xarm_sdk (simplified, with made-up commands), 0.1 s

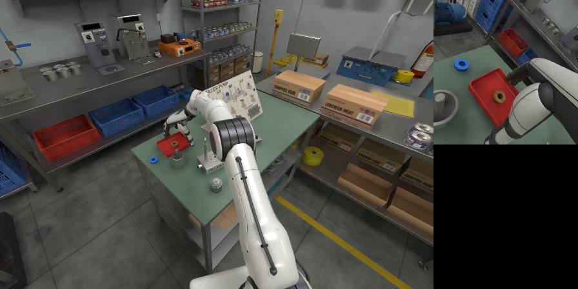R 838 165 66, 0 1 -100, 63 77 1, 136, tips 21 -15 175, 33 148 177, 9 149 178, -14 57 94, -30 56 85. Base. Head -13 42. Camera 25 139 743, 72 -16 -67, -22 -98 0
arm.set_servo_cartesian([837.9, 165.5, 65.9, 179.5, -0.3, 140.7])
arm.set_gripper_position(850)
arm.move_thumb(20.9, -15.0, 175.1)
arm.move_index(33.3, 148.5, 177.1)
arm.move_middle(8.7, 149.1, 178.1)
arm.move_ring(-14.1, 57.0, 93.8)
arm.move_little(-30.0, 55.7, 84.5)
base.move(0.0, 0.0, 0.0)
head.move(-12.7, 42.2)

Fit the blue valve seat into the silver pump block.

arm.set_servo_cartesian([837.8, 165.4, 76.9, 179.5, -0.3, 140.7])
arm.set_gripper_position(722)
arm.move_thumb(20.9, 1.8, 176.8)
arm.move_index(33.3, 136.4, 178.3)
arm.move_middle(8.7, 137.0, 178.1)
arm.move_ring(-14.1, 57.0, 93.5)
arm.move_little(-30.4, 55.7, 84.5)
base.move(-0.2, 0.0, 0.0)
